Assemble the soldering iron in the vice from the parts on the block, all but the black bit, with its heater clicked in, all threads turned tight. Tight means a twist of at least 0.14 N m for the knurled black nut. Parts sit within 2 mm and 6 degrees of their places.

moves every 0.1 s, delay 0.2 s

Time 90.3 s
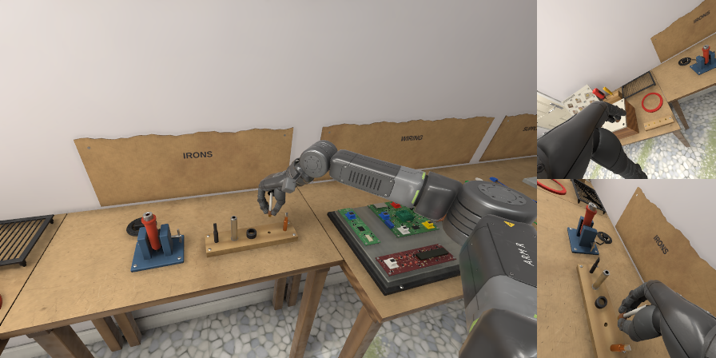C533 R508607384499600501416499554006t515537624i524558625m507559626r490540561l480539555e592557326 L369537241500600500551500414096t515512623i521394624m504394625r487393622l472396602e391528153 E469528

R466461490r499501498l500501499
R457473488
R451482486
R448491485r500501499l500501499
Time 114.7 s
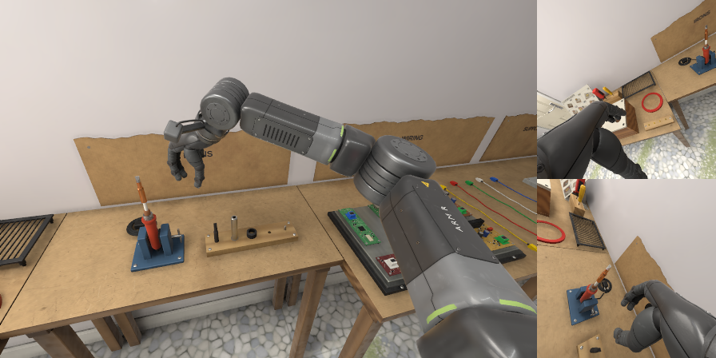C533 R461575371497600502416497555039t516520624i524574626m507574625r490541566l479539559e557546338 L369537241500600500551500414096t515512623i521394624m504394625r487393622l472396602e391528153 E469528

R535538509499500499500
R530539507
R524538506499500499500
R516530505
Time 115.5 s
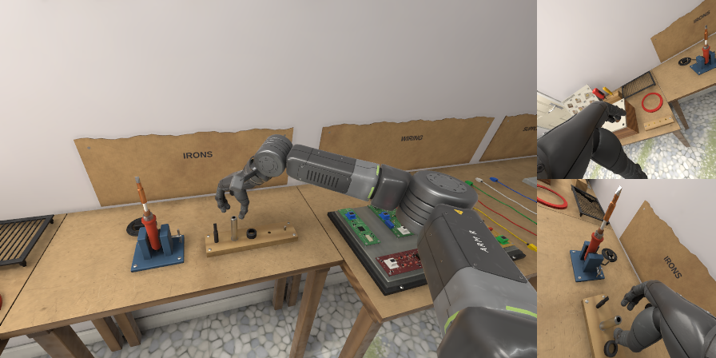C533 R483603377499600500416499555039t516520624i524574626m507574625r490540566l479539560e576558334 L369537241500600500551500414096t515512623i521394624m504394625r487393622l472396602e391528153 E469528

hold
R501499500
hold
R500499500
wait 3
R500506499t499505500i500493500m500495500
R500514499
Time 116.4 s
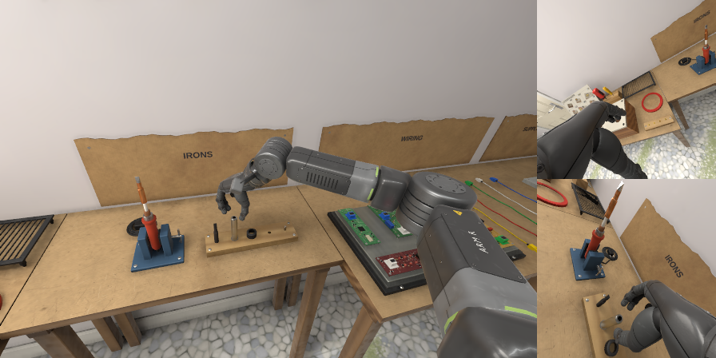C533 R483604378500600500416500555039t516520624i524574626m507574625r490540566l479539560e576558334 L369537241500600500551500414096t515512623i521394624m504394625r487393622l472396602e391528153 E469528

R500520500i500493500m500495500
R501518500t500504500i500493500m500495500
R501511500t500504500i500493500m500495500
Rt500504500i500493499m500495500
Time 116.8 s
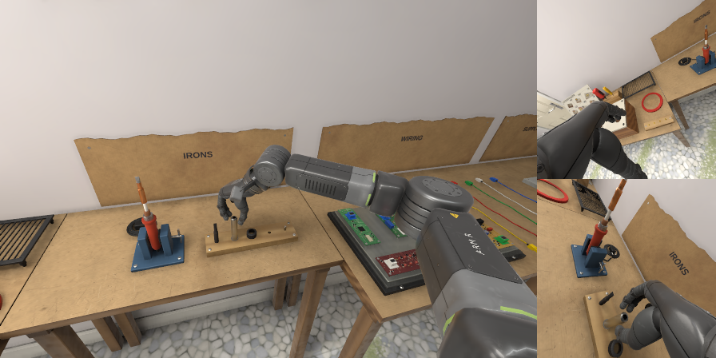C533 R483610378500600500416500555028t515525624i524566626m507569625r490540566l479539560e575560334 L369537241500600500551500414096t515512623i521394624m504394625r487393622l472396602e391528154 E469528

R501500500t500504500i500493499m500495500
Rt500504500i500494500m500495500
Rt500504500i500495500m500495500
Rt500505500m500494500
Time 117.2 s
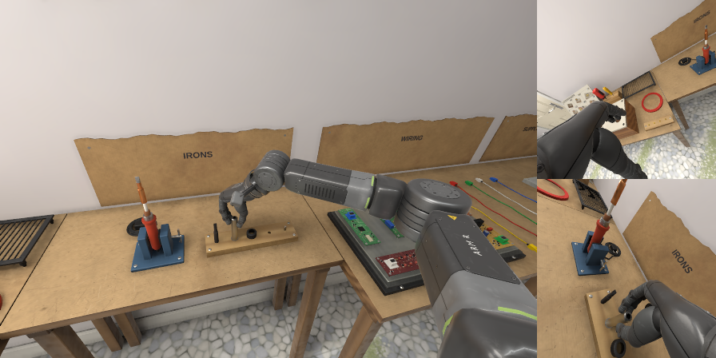C533 R483612378500600500416500555016t515529624i524558625m507563625r490540566l479539560e575562334 L369537241500600500551500414096t515512623i521394624m504394625r487393622l472396602e391528154 E469528

Rt501500500i499500500m500494500
Rt500503499i499497499m499499499
Rt501508498i499495499m499498498r500500498l500500499
R501498500t501511497i499494498r500500497l500500497
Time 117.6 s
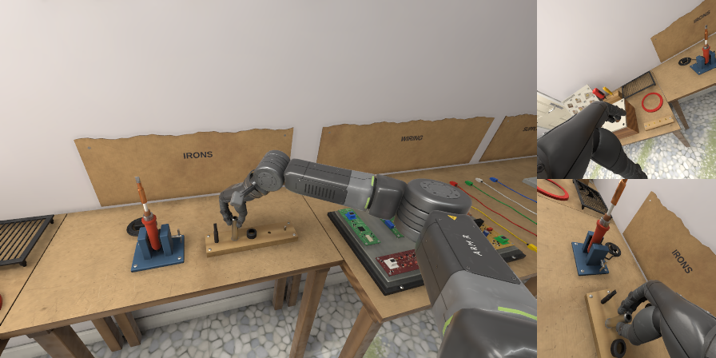C533 R483612378500600501416500555012t515530625i524556626m507558626r490540566l479539560e576562334 L369537241500600500551500414096t515512623i521394624m504394625r487393622l472396602e391528154 E469528

R501492500t501511497m500496498
R501483500r500500497l501500497
R500472500m500495498r500500497l501501498e501485501
R500462499l501501498e501483501
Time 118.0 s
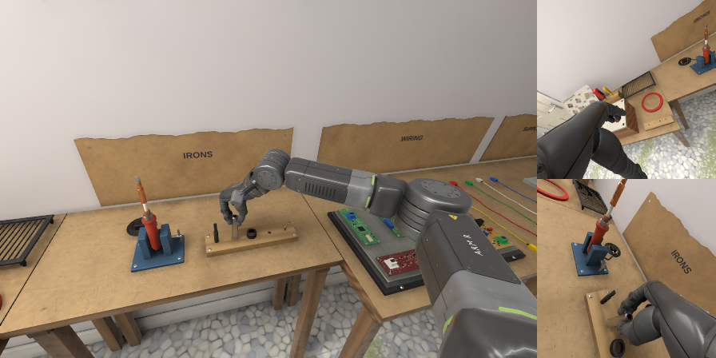C533 R483610378500600501416500555009t515532624i524554626m506559625r490540564l479539557e576561334 L369537241500600500551500414096t515512623i521394624m504394625r487393622l472396602e391528153 E469528

R501451499t500509498i499495498r500500497l500500498e497481502
R500444500l500500498e497480501
R498441500r500501497l500500498e493477502
R496442498t501510497l500501498
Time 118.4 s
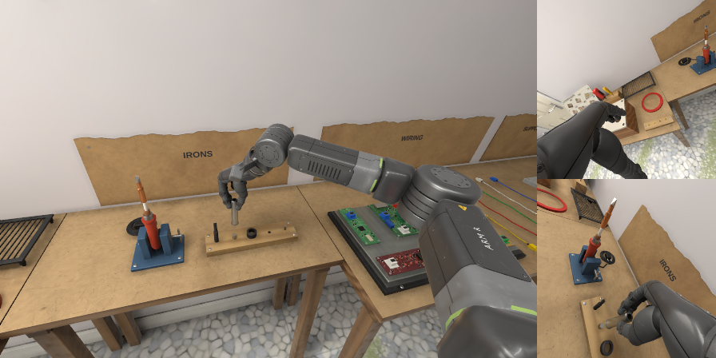C533 R483594377500600501416500555009t515532624i524554625m506559625r490540560l479540554e576555334 L369537241500600500551500414096t515512623i521394624m504394625r487393622l472396602e391528153 E469528

R494442497
R491442497r500501498l500501498
R485444495t501511497i498495498m500494497
R479446493t501512497i498494498m500493497r500501499l500501499e472471501
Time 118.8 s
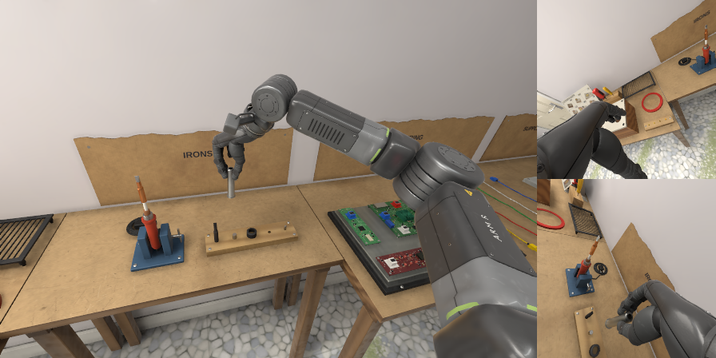C533 R481570377500600500416500555009t514532624i524554625m506559625r490541558l478541552e572546335 L369536241500600500551500414096t515512623i521394624m504394625r487393622l472396602e391528153 E469528

R471453491r499501499
R464460489r499502499
R455473487
R450484486
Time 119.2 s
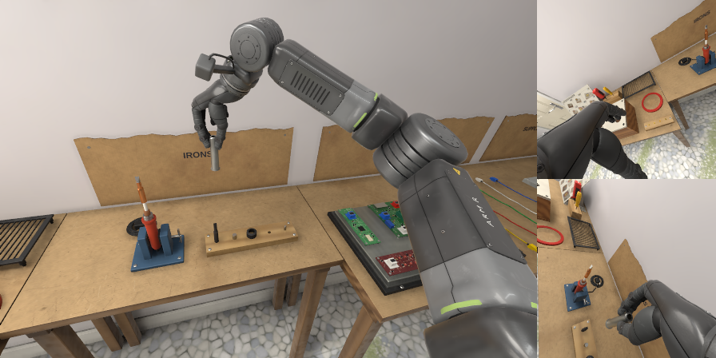C533 R471550374500600500416500555009t514532624i524554625m507559625r490542556l478542551e560535336 L369537241500600500551500414096t515512623i521394624m504394625r487393622l472396602e391528153 E469528

R447493484
R447497484e454491491
R449503485e456492489
R455507487
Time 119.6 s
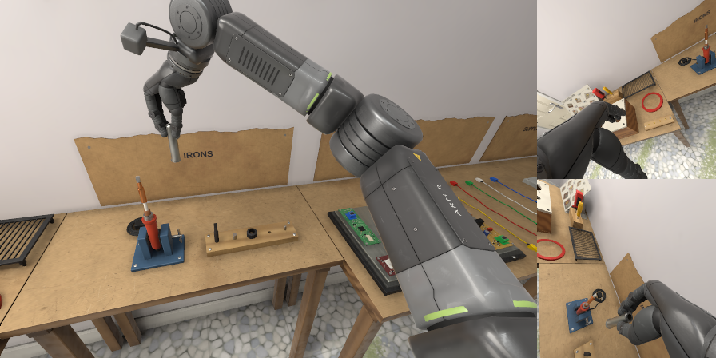C533 R453544369500600500416500555009t514532625i524554625m507559625r490543556l478542551e541529335 L369537241500600500551500414096t515512623i521394624m504394625r487393622l472396602e391528153 E469528

R470513491
R485512495
R498509499
hold
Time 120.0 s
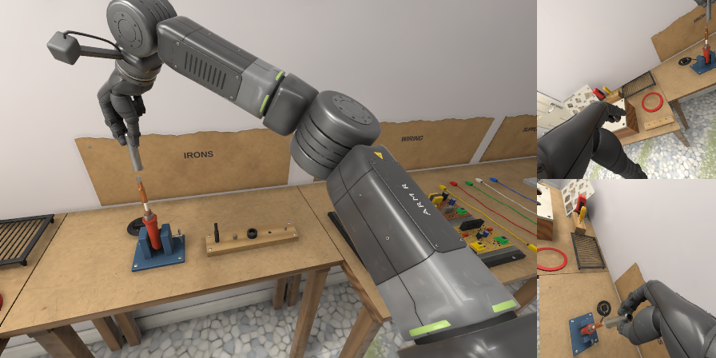C533 R434547363501600500416500554009t514532625i524554625m507559625r490543556l478542551e525527331 L369537241500600500551500414096t515512623i521394624m504394625r487393622l472396602e392528154 E469528

hold
hold
hold
R500499499
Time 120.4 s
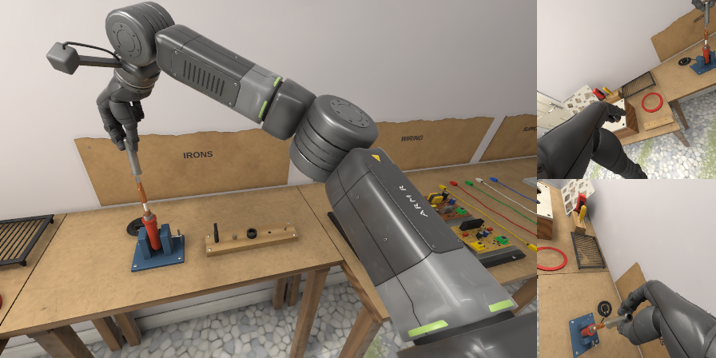C533 R433550363500600500416500555009t514532625i524554625m507559625r490543556l478542551e525529331 L369537241500600500551500414096t515512623i521394624m504394625r487393622l472396602e391528153 E469528

R499500499501500499500
R499501499
R500501499
R502504500
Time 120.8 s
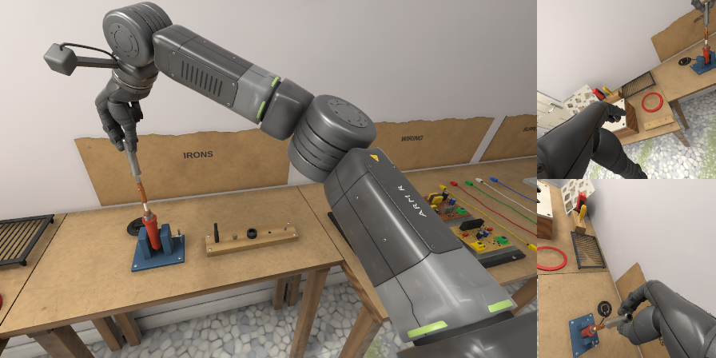C533 R433550363501600501416500555009t514532625i524554625m507559625r490543556l478542551e524529331 L369537241500600500551500414096t515512623i521394624m504394625r487393622l472396602e391528153 E469528

R502507500
R502511500
R501513500
R502512500
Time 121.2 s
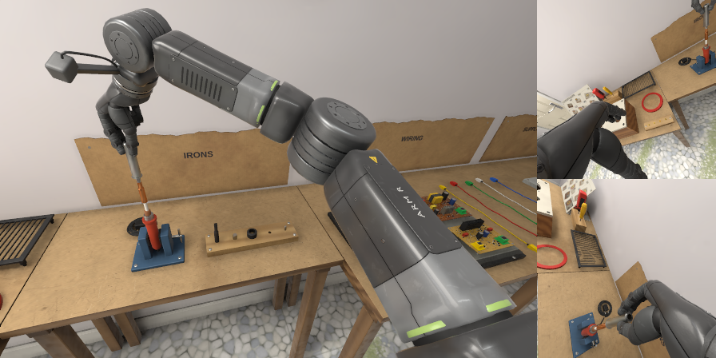C533 R432552363501600501416500555009t514532625i524554625m507559625r490543556l478542551e525530331 L369537241500600500551500414096t515512623i521394624m504394625r487393622l472396602e391528154 E469528

R502509499
R502508499
R501508499
R501509500
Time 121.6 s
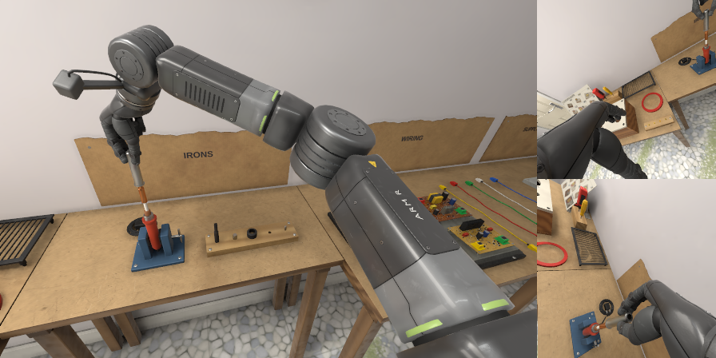C533 R433558363501600501416500555009t514532625i524554625m507559625r490543556l478542551e526532332 L369537241500600500551500414096t515512623i521394624m504394625r487393622l472396602e391528153 E469528

R501512500
R502518500
R502523500e503509504
R502521500e503507503
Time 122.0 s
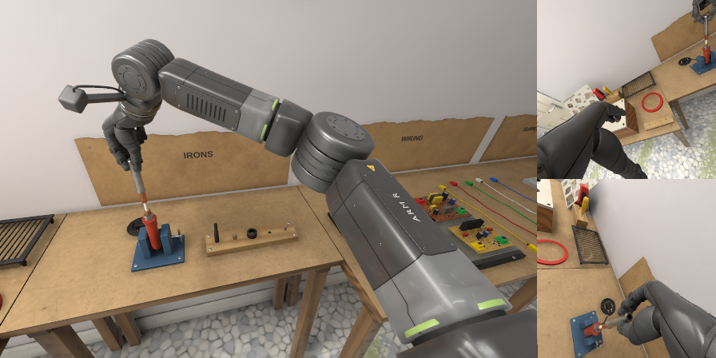C533 R432562363501600501416500555009t514532625i524554625m507559625r490543556l478542551e526535333 L369537241500600500551500414096t515512623i521394624m504394625r487393622l472396602e391528154 E469528

R501514499t502512496i499495498
R501505499
hold
hold
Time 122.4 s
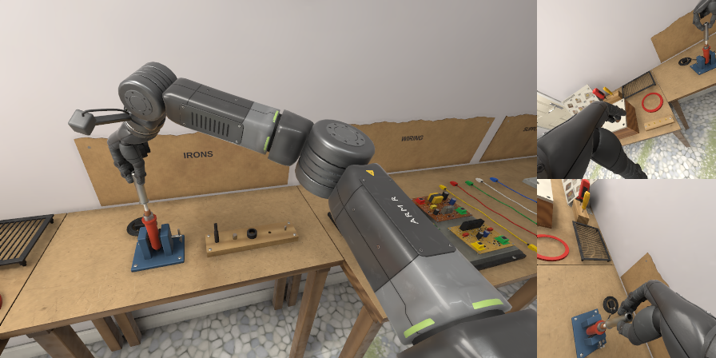C533 R432570363501600501416500555009t515532624i524554625m507559625r490543556l478542551e528538334 L369537241500600500551500414096t515512623i521394624m504394625r487393622l472396602e391528153 E469528

hold
Rt501508498i499497499m499495498
hold
R502497499
hold
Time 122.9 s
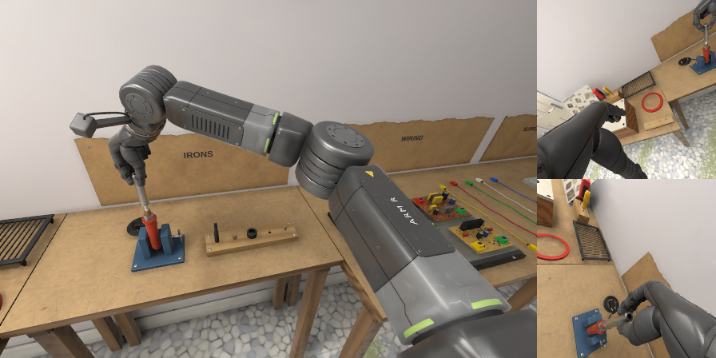C533 R432571363501600501416500555009t515532624i524554625m507559625r490543556l478542551e528539334 L369537241500600500551500414096t515512623i521394624m504394625r487393622l472396602e391528153 E469528

hold
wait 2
R502500500
R503501500500500501500
R503503500
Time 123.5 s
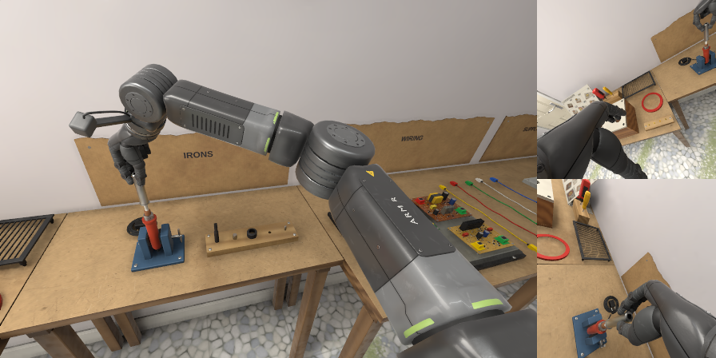C533 R432570363501600501416500555009t515532624i524554626m506559625r490543556l478542551e528539335 L369537241500600500551500414096t515512623i521394624m504394625r487393622l472396602e391528153 E469528

R502504500
R501505500
R501505499t500509498i499496499r500500501
R501505499
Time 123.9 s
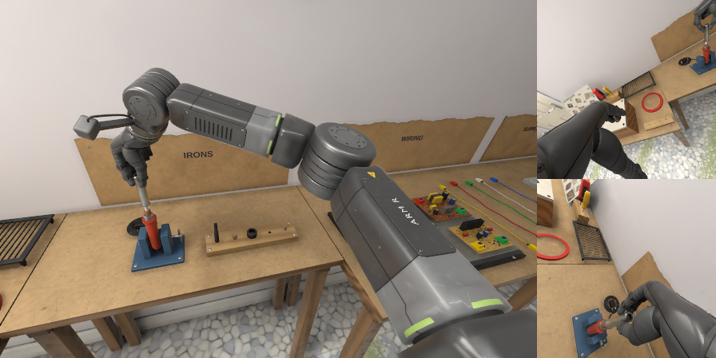C533 R433571363500600501416500555009t515532624i524554626m506559625r490543556l478542551e529540335 L369537241500600500551500414096t515512623i521394624m504394625r487393622l472396602e391528153 E469528

R501504500
R502505500
R502505500
R502505499
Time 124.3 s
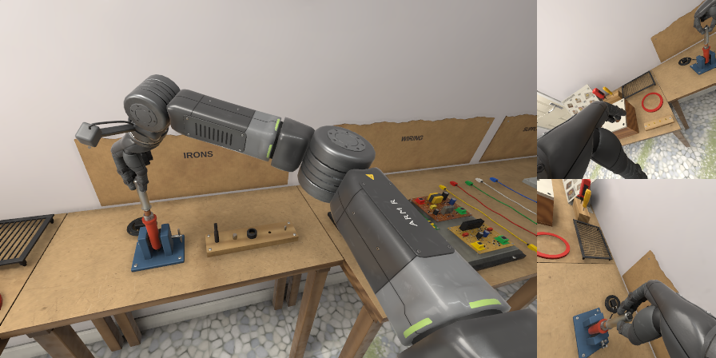C533 R433574363500600501416500555009t515532624i524554626m506559625r490543557l478542551e529541335 L369537241500600500551500414096t515512623i521394624m504394625r487393622l472396602e391528154 E469528

R501504499
R501504499
R501505500
R501505500
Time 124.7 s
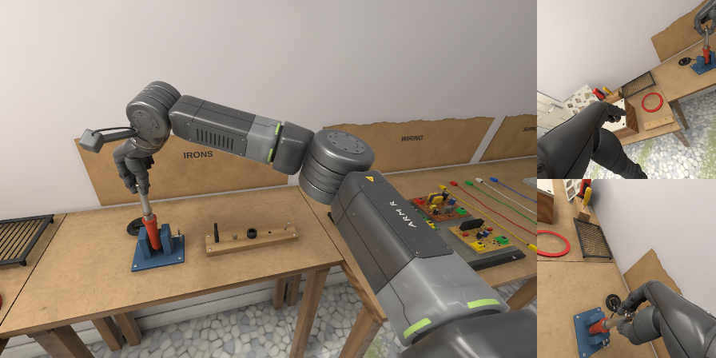C533 R433576363500600501416500555009t515532625i524554626m506559625r490543557l478542551e530542335 L369537241500600500551500414096t515512623i521394624m504394625r487393622l472396602e391528153 E469528

R501505500
R502504499
R502503499
R501498500t500510497i498495498m500494497r500500499
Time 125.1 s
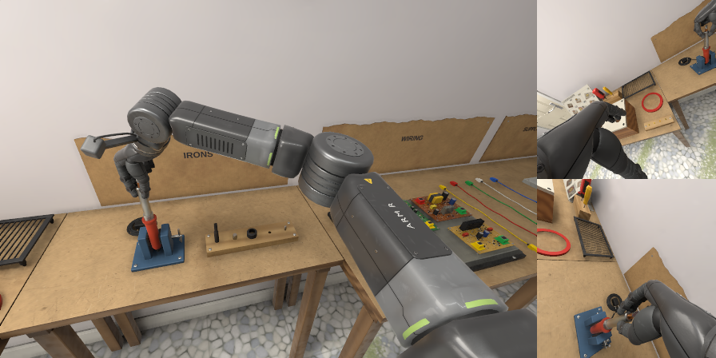C533 R433579363500600501416500555009t515532625i524554626m506559625r490543557l478542551e530543336 L369537241500600500551500414096t515512623i521394624m504394625r487393622l472396602e391528153 E469528

R501498500
hold
hold
hold
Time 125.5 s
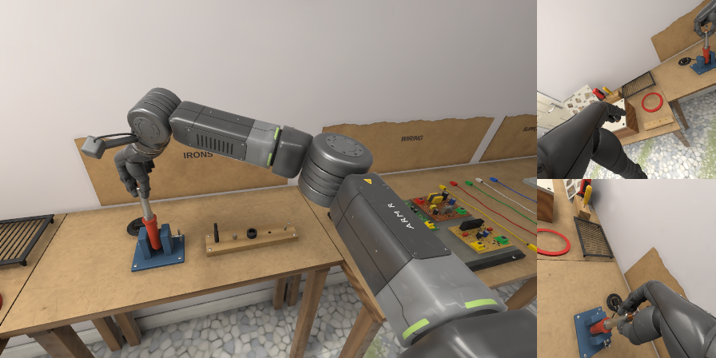C533 R433579363500600501416500555009t514532624i524554626m506559625r490543556l478542551e530544336 L369537241500600500551500414096t515512623i521394624m504394625r487393622l472396602e391528154 E469528

hold
R502499500500498500500t500507498i500497499m500496499
R502499500500496500500t500502500i500499500m500499500
Rt500499500i500501500m500501500
R502498499t500498500i499502500m500501500
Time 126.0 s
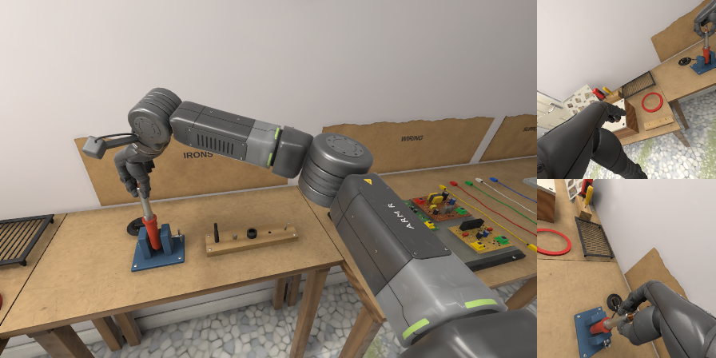C533 R433579363500600501415500553009t514532624i524554625m506559625r490543556l478542551e530544336 L369537241500600500551500414096t515512623i521394624m504394625r487393622l472396602e391528154 E469528

R502492499t500498500i500502500m500502500
R501482500t500498500i500503500m500503500
R501466500500501500500t501494500i500510500m500507499r500499502l500499501
R503456500500502500500t501489499i499517499m500512499r500497503l501497503
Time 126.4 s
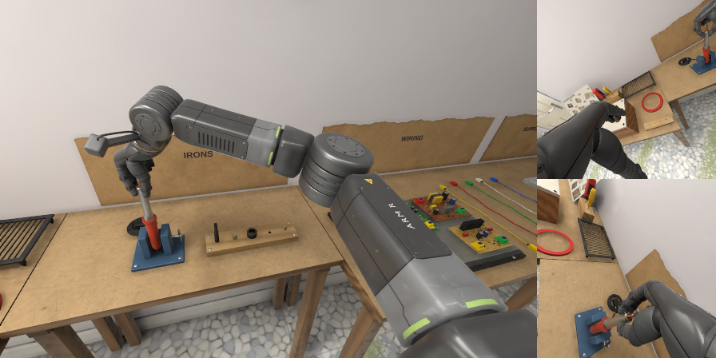C533 R433578363501600501414500552013t514530625i524556626m506561626r490543556l478542551e530544336 L369537241500600500551500414096t515512623i521394624m504394625r487393622l472396602e391528153 E469528

R514458503499506502500t501485500i500519500m500515500r500498506l500499504
R527472507498509503500t501487500i500516500m500514501r500499504l500499503
R539497512497511504500t500493500m500508500l500501504e536500508
R543520513496512504500t500497500r500500502l501499504e546511508
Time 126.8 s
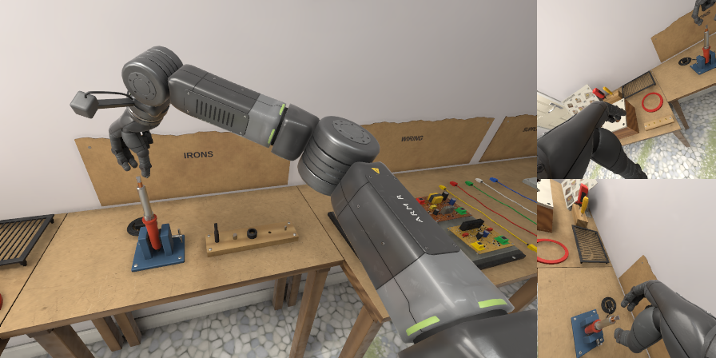C533 R436562364499600500417499557042t515518624i524574626m506575625r490540560l478540554e530537335 L369537241500600500551500414096t515512623i521394624m504394625r487393622l472396602e392528154 E469528

R546534513496513504500r500500502l501499504
R545533512497512505500r500500502
R545536512496512505500r500500502
R545534513496512505500r500500502
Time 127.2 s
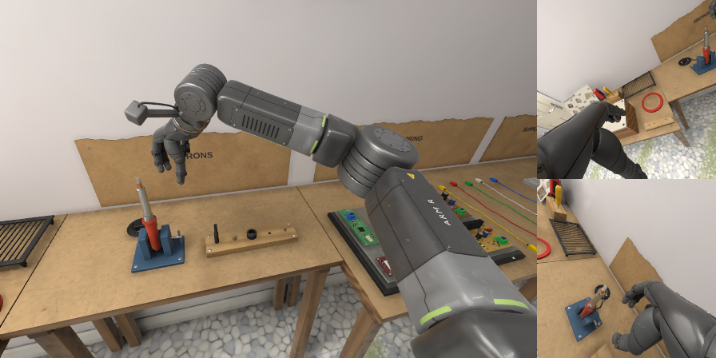C533 R452570369493600496428497570053t515513624i524580626m506581625r490540563l479539559e546540338 L369537241500600500551500414096t515512623i521394624m504394625r487393622l472396602e391528153 E469528

R545533513496512504500r500500502
R545533513497512504500e542515492
R545535513497512504500e541514490
R544538512496513505500e538515488
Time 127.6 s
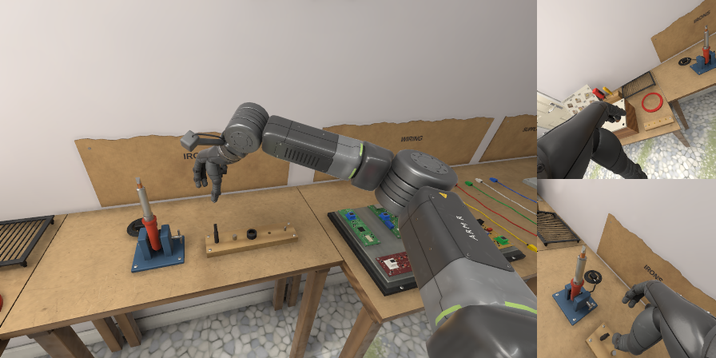C533 R470585374485599493442497581053t515512624i524581626m506581625r490540566l479539559e565550337 L369537241500600500551500414096t515512623i521394624m504394625r487393622l472396602e391528154 E469528

R539541511496513505500
R535542510496513505500
R530546508496512504500
R525543507497511504500
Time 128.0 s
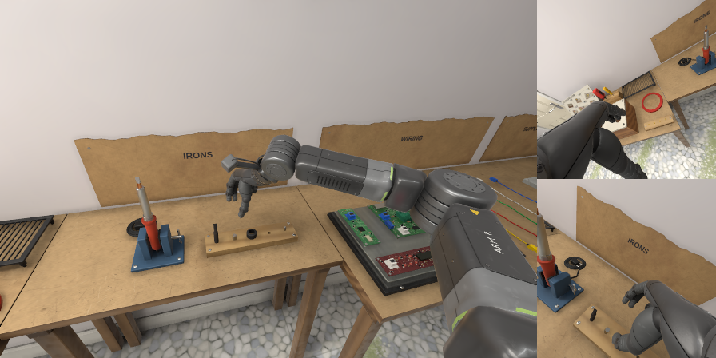C533 R485598379478597492455497590053t515512624i524581626m506581625r490540566l479539559e581556333 L369537241500600500551500414096t515512623i521394624m504394625r487393622l472396602e391528153 E469528

R516534505498508503500
R510523502499506502500
R504510501
hold
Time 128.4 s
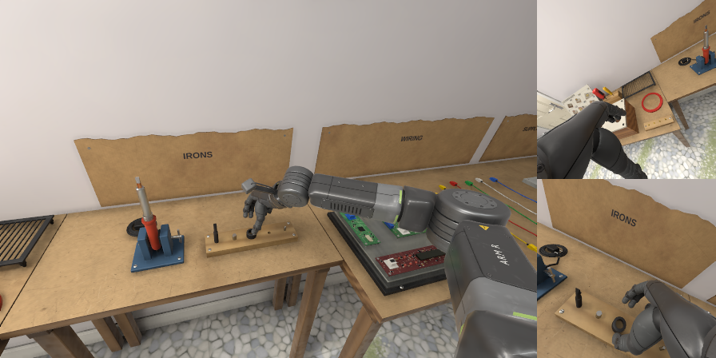C533 R495617382471595491470500596053t515512624i524581626m506581625r490540566l479539559e588563329 L369537241500600500551500414096t515512623i521394624m504394625r487393622l472396602e390528154 E469528

hold
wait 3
R499500500
hold
hold
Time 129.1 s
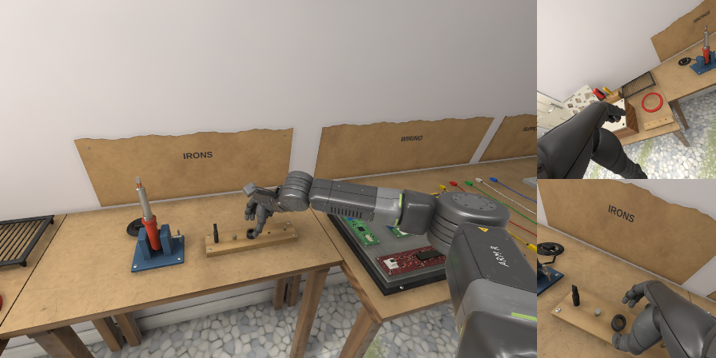C533 R495618382470595492472500596053t515512624i524581626m506581625r490540566l479539559e588564328 L369537241500600500551500414096t515512623i521394624m504394625r487393622l472396602e391528154 E469528

hold
R500506500t500505500i500495500m500495500
R499513499
R499518499t500505500i500495500
R500516500t500504500i500494500m500496500
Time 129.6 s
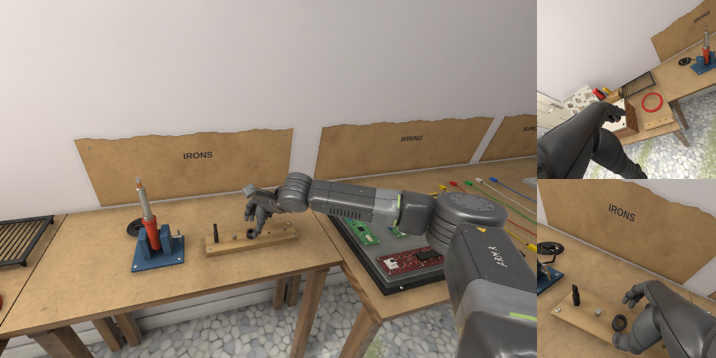C533 R495620382470595492472500596049t515514625i524578626m506578625r490540566l479539559e588564329 L369537241500600500551500414096t515512623i521394624m504394625r487393622l472396602e391528154 E469528

R500510500t500504500i500494500m500496501e499500501
R500503500500501500500t500504500i500494500m500496501
R501501499t500504500i500494500m500496501
Rt500505500i500494500m500495500
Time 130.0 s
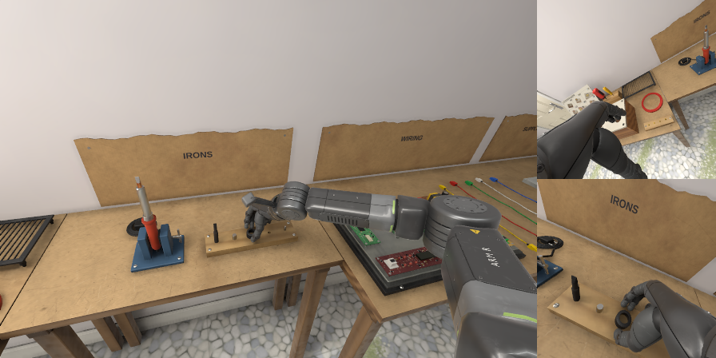C533 R495625382470595492472499596039t515519625i524572626m506574625r490540566l479539559e587566329 L369537241500600500551500414096t515512623i521394624m504394625r487393622l472396602e391528153 E469528

Rt500505500i500494500m500494500
Rt500505500i500494500m500494500
Rt500505500i500494500m500494500
Rt500500499i500499500m500494500
